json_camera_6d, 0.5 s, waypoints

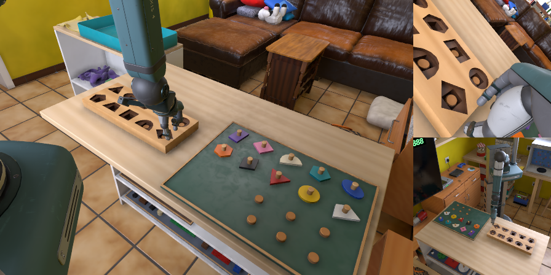R -103 -19 777, -5 76 64, 37 -58 72, 18, tips 15 24 125, 16 70 125, 6 44 74. Base. Camera 559, 5 -77 -64
{"arm": {"position": [-0.103, -0.019, 0.777], "rotation": [-0.928, -0.275, 0.252, 0.369, -0.583, 0.724], "gripper": 0.018, "thumb": [0.015, 0.024, 0.125], "index": [0.016, 0.070, 0.125], "middle": [0.006, 0.044, 0.074]}, "base": [0.000, 0.000, 0.000]}

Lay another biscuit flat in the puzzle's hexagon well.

{"arm": {"position": [0.043, 0.063, 0.692], "rotation": [-0.721, -0.469, 0.511, 0.692, -0.440, 0.572], "gripper": 0.018, "thumb": [0.015, 0.023, 0.125], "index": [0.015, 0.069, 0.125], "middle": [0.006, 0.044, 0.074]}, "base": [0.000, 0.000, 0.000]}
